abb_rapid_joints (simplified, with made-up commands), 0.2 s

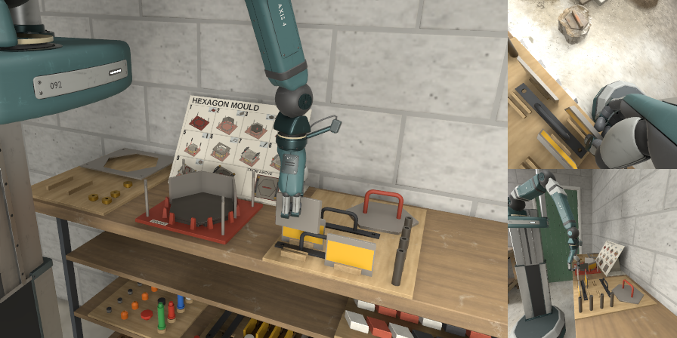R joints -48 67 92 21 142, 405 401 147, 4 60 -80, -5 -80 -60, 0, tips 20 58 115, 23 71 98, 5 73 104. Torso joints 965. Base. Camera 545 -494 553, -25 90 -35, 96 27 3
MoveAbsJ [-48.3,66.7,91.7,21.4,141.9], v10, fine, tool0;
g_MoveTo 0.0;
Set_thumb [19.6,58.3,115.0];
Set_index [23.0,70.9,98.3];
Set_middle [5.0,73.3,104.4];
Set_torso [964.5];
Set_base [0.0,0.0,0.0];

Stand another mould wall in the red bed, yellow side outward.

MoveAbsJ [-48.2,63.0,93.9,23.2,141.8], v150, fine, tool0;
Set_thumb [22.8,71.8,105.1];
Set_index [22.9,68.8,98.6];
Set_middle [4.4,70.8,104.3];
Set_base [0.1,0.0,0.0];
